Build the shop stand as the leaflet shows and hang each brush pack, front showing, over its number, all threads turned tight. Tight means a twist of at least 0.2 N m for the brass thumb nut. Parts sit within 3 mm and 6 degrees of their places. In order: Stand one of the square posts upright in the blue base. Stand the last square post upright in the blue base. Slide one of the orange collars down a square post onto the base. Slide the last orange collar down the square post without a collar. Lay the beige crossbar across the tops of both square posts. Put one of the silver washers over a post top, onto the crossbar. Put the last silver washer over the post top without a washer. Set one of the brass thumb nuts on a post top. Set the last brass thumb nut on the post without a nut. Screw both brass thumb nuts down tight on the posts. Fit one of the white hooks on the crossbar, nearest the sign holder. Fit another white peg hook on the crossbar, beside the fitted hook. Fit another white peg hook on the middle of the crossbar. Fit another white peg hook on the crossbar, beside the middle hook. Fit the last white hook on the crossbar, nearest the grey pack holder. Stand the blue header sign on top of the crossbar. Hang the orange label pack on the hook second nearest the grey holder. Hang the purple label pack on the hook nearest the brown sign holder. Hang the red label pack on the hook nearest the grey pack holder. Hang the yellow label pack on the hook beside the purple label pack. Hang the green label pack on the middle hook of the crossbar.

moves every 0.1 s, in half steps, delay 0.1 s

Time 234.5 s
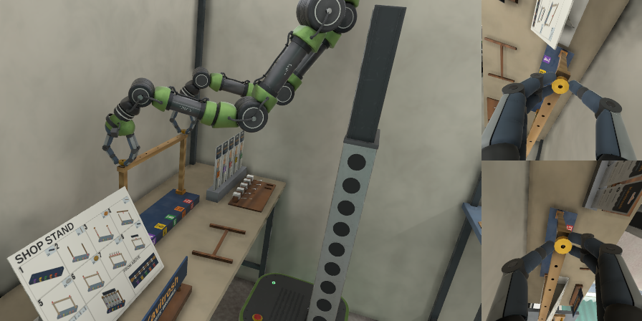C521 R450615626504600500600496498019t500482645i512518646m488517646e550567642 L414615525503600500400503502018t500518645i512484646m488482646e515570540

R499496504500552502500t500512496i500490497m500491497 L499494504500554500500t500493498i500505499
R501496504500586500500 L501494504500588500500m500507498
R503496505500614500500 L503494505500616500500i500505499
R505494505500632500500 L505494505500634500500
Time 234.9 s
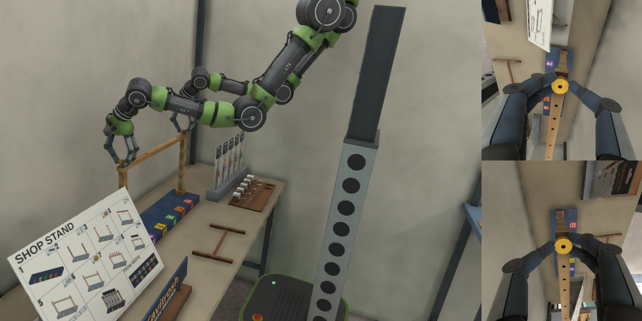C521 R450615627504600498593496464017t500483645i512518646m488517646e549566640 L414615526504600498407504537017t500517645i512484646m488482646e513569539

R505496505502638500500 L505496505502642500500t500492497i500506497m500508497
R505496505502640500500 L505496505502644500500t500491496i500507497m500509497
R506496503502636500500t500508497i500492497m500493498 L506496503502642500500t500493497i500506498m500507498
R506496501502616502500t500503499i500497499m500498499 L506496501502622500500t500498500i500502500m500502500
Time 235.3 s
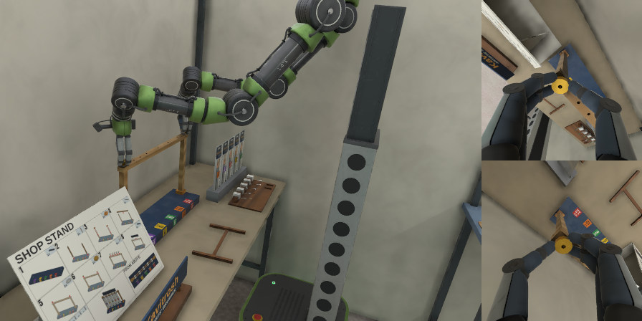C521 R450615627502600496539495408017t500483645i512518646m488517646e541560636 L415615526502600496464504593017t500517644i512485646m488482646e506564534

R506498501502588500500t500499500i500501500m500501500 L506496499502590500500t500502500i500498500m500498500
R506498503502532500500t500498500i500502500m500502500 L506496501502532500500t500503500i500497500m500497500
R504496503500478500500t500497500i500503500m500503500 L506496503500476500500t500504500i500496500m500496500
R502496502500422500500t500496500i500504500m500504500 L502496502500420500500t500505500i500493500m500494500
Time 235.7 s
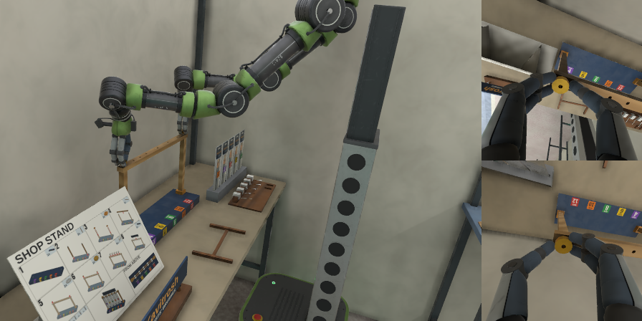C521 R450615627500600497496497400022t500481645i512520647m488519647e534552633 L415615526499600497508503600022t500520645i512483646m488480646e498557532

R500496502500386500500t500495500i500505500m500505500 L502494502500384500500m500496500
R500498502500366500500t500496500i500503500 L498494502500362500500t500504500
R498498502500358500500t500497500 L498496502500356502500
R498498500500356502500 L498498500500354502500
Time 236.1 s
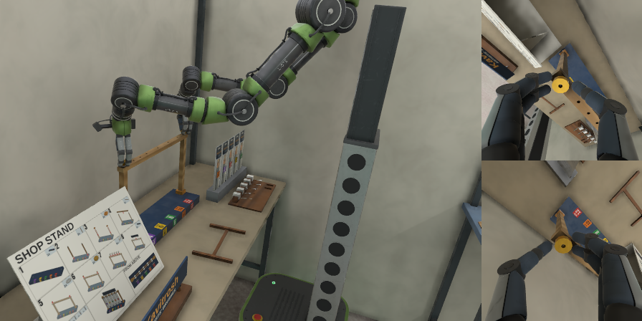C521 R450615627503600497557496418031t500476645i512524647m488524647e541560635 L414614526503600496445504583032t500525645i512477646m488476646e506563534

R500498498500360502500 L500500498500358502500
R502500498499382504500 L502500498500378502500
R504500499499408504500 L504498501499404504500
R504500501500444502500 L504498501499442504500
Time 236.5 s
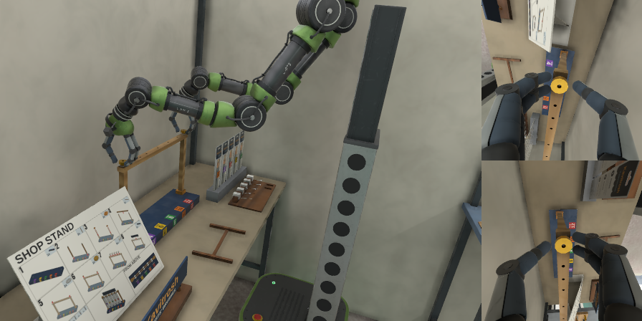C521 R449615626504600499598496482032t500475645i512524647m488524647e549566640 L414615525504600499402504519033t500526645i512476646m488476646e513569539

L504498501500472502500
hold
R504498501
hold
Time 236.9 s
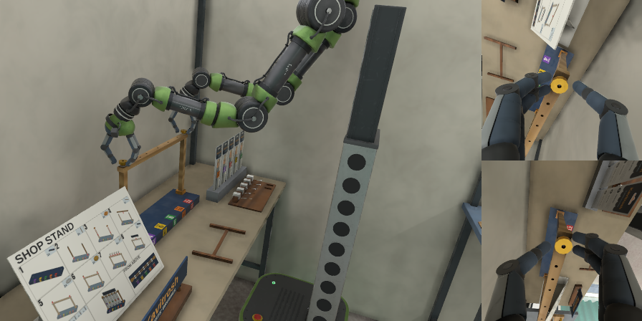C521 R449615626504600500600496500032t500475645i512524647m488524647e550567642 L414615525503600500400503501033t500526645i512476646m488476646e515570540

hold
Rt500504500i500495500m500495500 L503498505t500493500i500504500m500504500
R506498503 Lt500491500
Rt500504500i500495500m500495500 Lt500496500m500504500
R504498503500502502500t500504500i500495500m500495500 L504498503500502500500t500496500i500504500m500504500
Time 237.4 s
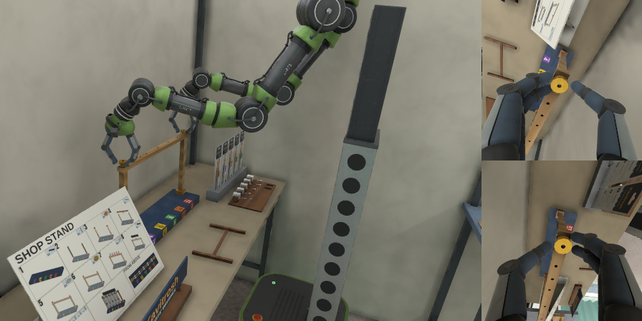C521 R450615626504600500600496499027t500477645i512521647m488521647e550567642 L414615526503600500400503501026t500521645i512478646m488478646e515570540

R502498502500504502500t500504500i500496500m500496500 L504498501500504500500m500504500
R502498500500508500500t500504500 L504496501500508500500i500504500m500504500
R502498502500524500500t500502499i500498499m500498499 L502496502500524500500t500499500i500501500m500501500
R502498502500542500500t500506498i500494498m500494498 L502496502500544500500t500495498i500503499m500504499
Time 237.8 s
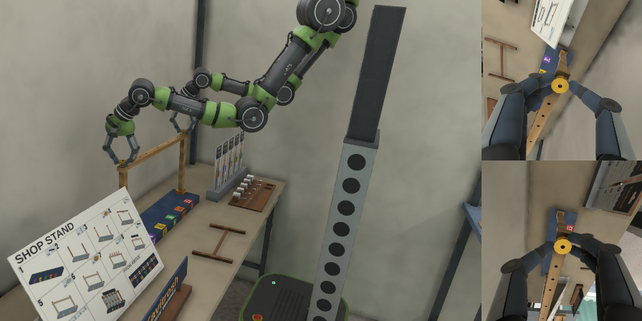C521 R450615626503600500600497497020t500480645i512518647m488518647e551567642 L414615526504600500400504503020t500518645i512481646m488481647e515570540

R502498502500568500500t500511495i500490496m500490496 L502496502500572500500t500490496i500507498m500507498
R501498504500590500500 L502496502500594500500t500488495i500508497m500508497
R503496505500604500500t500512496i500491497m500490497 L503496505500610500500i500510497m500509497
R503496505502610502500 L503496505502616500500
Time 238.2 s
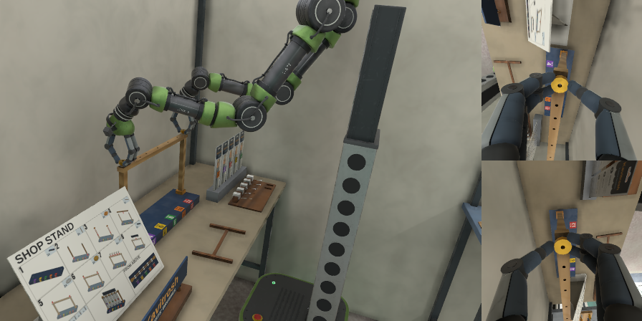C521 R450615627504600498593496464018t500482644i512516646m488517646e549566640 L414615526504600498407504538017t500516644i512482646m488482646e513569538

R505496505502612502500 L506496503502616500500m500509497
R505496505502612500500i500491497 L506496503502616500500
R506496503500612500500 L506496503502616500500
R506498503500608500500t500509497m500491497 L506496501502614500500t500491497i500507497m500508497
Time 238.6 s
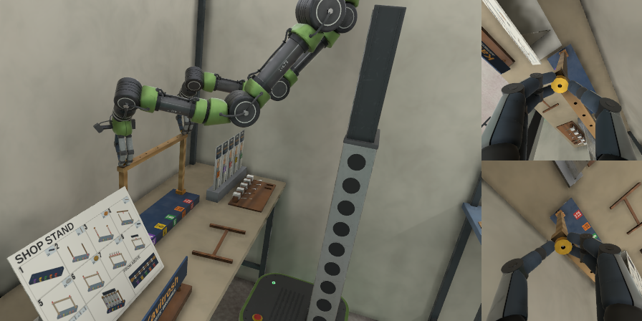C521 R450615627502600497552496415018t500482645i512516646m488517647e543561636 L415615526502600496452504587016t500516644i512483646m488483646e506564534

R506498501502592500500t500507498i500493498m500493498 L506496499500598500500t500493498i500506498m500506498
R506498501502570500500t500505499i500496499m500495499 L506496499500574500500t500495499i500504499m500504499
R506498503500526500500t500502500i500498500m500498500 L506496501500528500500t500498500i500501500m500501500
R503498505500482500500t500499500i500501500m500501500 L504496501500482498500t500500499i500499500m500499500
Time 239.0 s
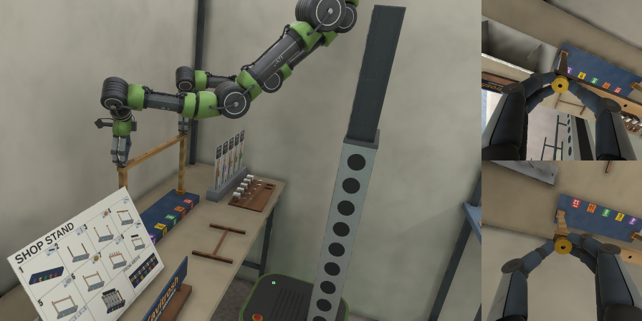C521 R450615627500600497498497400018t500482645i512517646m488517647e534553633 L415615526499600497509504600017t500517645i512483646m488483646e498557532

R503498505500438500500t500498500i500502500m500502500 L504496503500434498500t500501499i500498500m500498500
R502498502500408500500t500497499i500503499m500503499 L502496502500404500500t500503499i500497500m500496500
R502498502500392500500t500496499i500503499m500504499 L500498502500388500500t500503500i500495500m500495500
R500496500500388500500t500496500i500505500m500505500 L500498500500382502500t500506501i500494500m500495500
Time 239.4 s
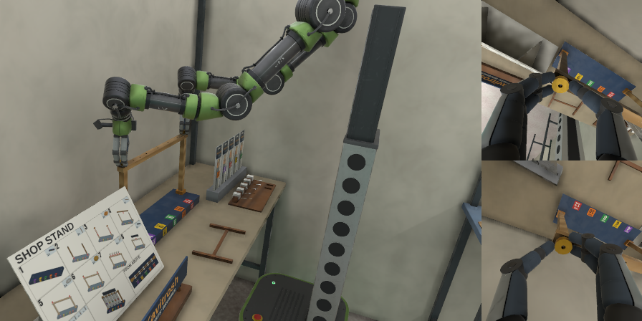C521 R450615627501600497522496403023t500480645i512519647m488520647e538557634 L415615526501600496484504599022t500519644i512481646m488481647e502560533

R500498500500386502500t500496501m500504500 L500498500500382502500i500496500
R498498500500386502500 L500498500500382502500
R500500500500386502500 L500498500500382502500
R500498498500390502500t500504500i500496500m500496500 L502498500500384500500t500496500i500504500m500504500
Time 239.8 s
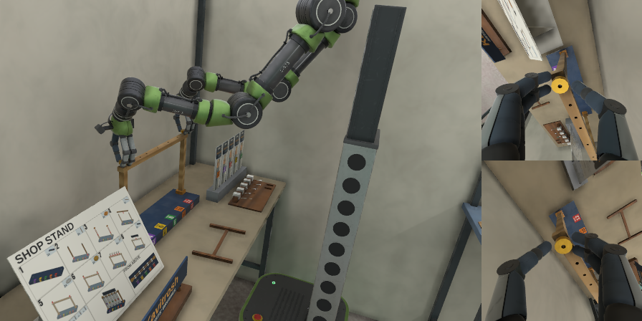C521 R450615627503600498578496438031t500475645i512524647m488524647e546564638 L414615526503600497424504565032t500524645i512476646m488476647e510567536

R504500499500406502500t500505500i500495500m500495500 L502498500500400502500m500505500
R504498499500426502500t500505500i500495500 L504498501500422502500t500496500i500504500m500505500
R504500501500458502500t500505500i500495500m500495500 L504498501500456502500t500496500i500504500m500505500
Rt500502500i500499500m500498500 Lt500496500i500504500m500505500
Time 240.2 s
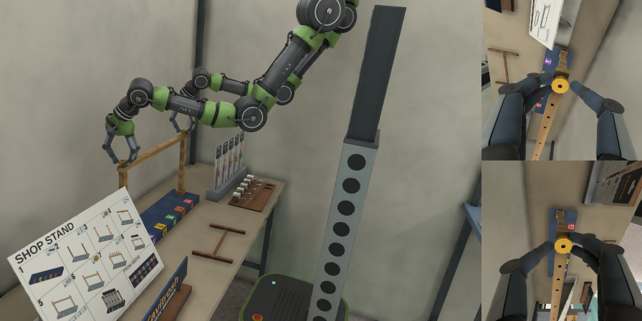C521 R450615626503600500599496490024t500479645i512520647m488520647e550567641 L414615526504600500401504510025t500521645i512479646m488480647e514570540

R504498501500498500500t500504499i500497499m500497499 L504498501500498500500i500504500
R504498503500508500500t500508497i500493498m500494498 L502498502500508500500t500497499i500502499m500502499
R502498502500524500500t500513495i500490497m500491497 L502496502500524500500t500494498i500504499m500505498
R501498504500542500500t500512495i500491497 L500496502500544500500t500490496i500507498m500508497
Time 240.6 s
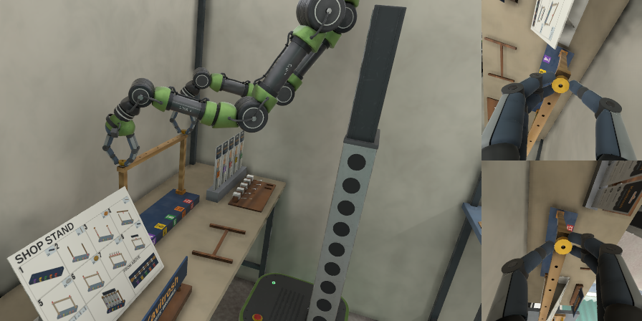C521 R450615626503600500600497497020t500481645i512518646m488518646e551567642 L414615526503600500400503503019t500519645i512482646m488483647e515570540

R501496504500568500500i500491497m500490497 L502496502500572500500t500490496i500507498
R503496505500590500500t500509497i500492498m500491498 L501496504500594500500t500489496i500508497m500510497
R503496505500604500500t500507498i500494498m500492498 L503496505500610500500
R504496503502610500500 L503494505500616502500i500509497
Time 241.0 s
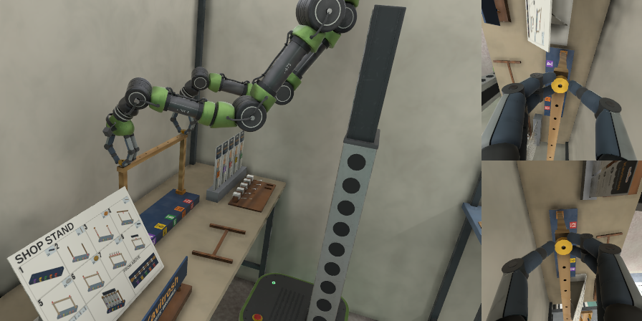C521 R450615627504600498593496464017t500483644i512516646m488518646e549566640 L414615526504600498407504538017t500517644i512483646m488483646e513569538

R504496503502612500500 L506496503502616502500
R506496503502612502500i500495498 L506496503502616500500
R506496503502612502500 L506496503502616500500m500510496
R506498503502608500500t500506498i500496499m500494498 L506496503500614500500t500492497i500506498m500508497
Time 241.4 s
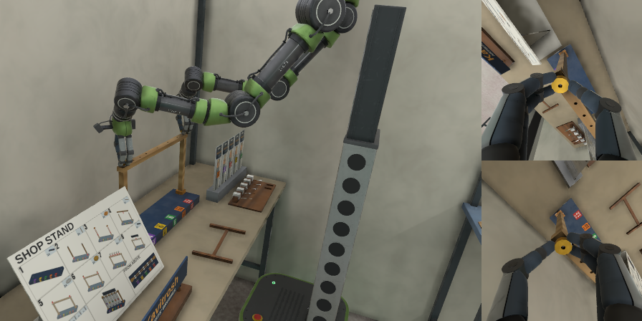C521 R450615627502600497552496415018t500482645i512516646m488518647e542561636 L415615526502600496452504588016t500517644i512483646m488484646e506564534

R506498503500592500500t500502500i500499500m500498500 L506496501500598500500t500497499i500502499m500503499
R506498501500570500500t500499500i500501500m500501500 L506496501500574500500t500501500i500499500m500499500
R506498503500526500500t500498500i500502500m500502500 L504496501502526500500t500502500i500498500m500498500
R504498503500482500500t500496500i500504500m500503500 L504496503500480500500t500503500i500497500m500496500
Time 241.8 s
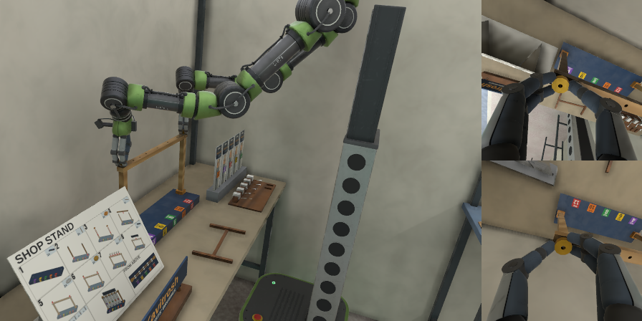C521 R450615627499600497498497400019t500482645i512517646m488519647e535553633 L415615526499600496509504599018t500518645i512483646m488483646e498557532

R502496502500436500500t500495500i500505500m500504500 L502496502500434500500t500504500i500496500m500495500
R502496502500408500500t500495500i500506500m500505500 L502496502500404500500t500506500i500494500m500493500
R502498502500392500500m500503499 L502496502500388500500i500496500m500495500
R500498502500388500500t500498500 L500496502500382500500
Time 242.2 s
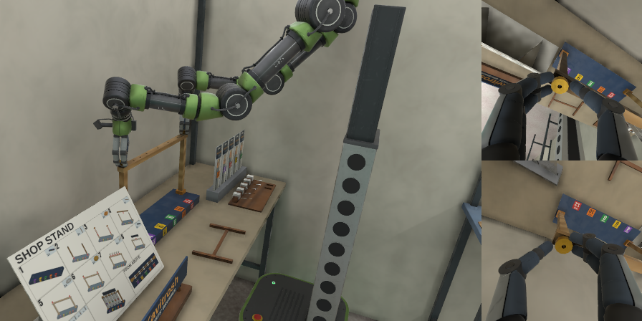C521 R450615627501600496523496403028t500477645i512521646m488523647e538557634 L415615526501600496484504599027t500522645i512479646m488478647e502560533

R498498500500388502500 L498498502500382502500i500499500m500499500
R498498500500386502500i500501500 L498498500500382502500
R500500498500386502500 L500498498500382502500t500500501
R502500498500390502500 L502498498500384502500
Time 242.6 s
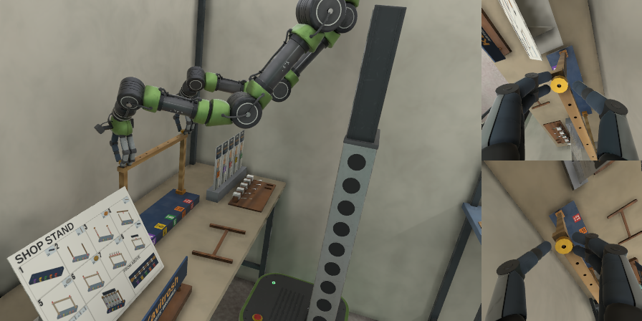C521 R450615627503600497578496437032t500475645i512524646m488525646e546564638 L414615526503600497424504565033t500525645i512476646m488475647e510567536

R504500501500406502500 L504498501500400502500
R506498501500426502500 L504500501500424502500
R504498501500456502500 L504498501500454502500
hold
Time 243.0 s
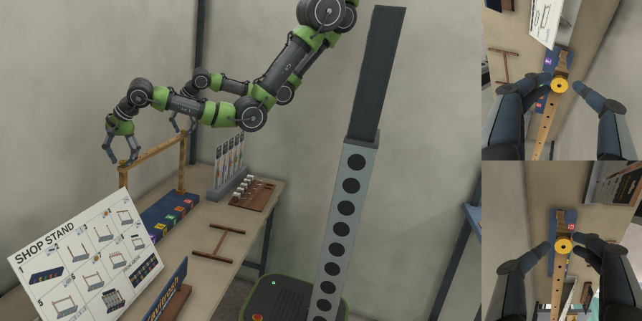C521 R450615626503600499599496490032t500475645i512524646m488525646e550567641 L414615526504600500401504510033t500525646i512476646m488475647e514570540

R502498500500494500500
hold
hold
hold
